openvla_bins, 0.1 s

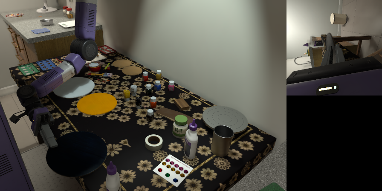R -328 183 844, 57 69 -46, -40 71 57, 12. Camera 618, 0 -85 -53

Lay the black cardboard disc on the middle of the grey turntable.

130 118 121 128 128 128 0
